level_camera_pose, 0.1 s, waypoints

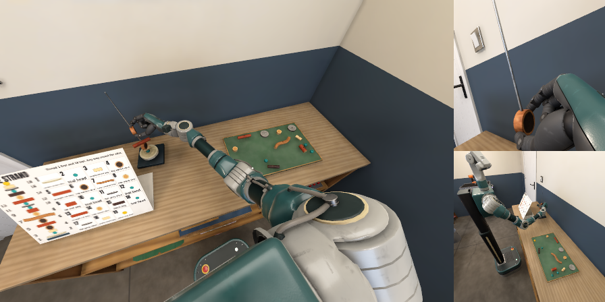R -396 481 448, -89 36 -29, -45 -53 72, 18, tips 15 24 124, 15 71 125, 7 44 68, -10 41 61, -21 40 55. Base. Head -28 55. Camera 687, 0 82 57, 100 0 0
R401620362411536471455447572018t500500500i500500500m500500500r500500500l500500500 B500500500 E500500

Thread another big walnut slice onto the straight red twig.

R401630362411536472455446572004t501505499i500496499l501500499 B500501500
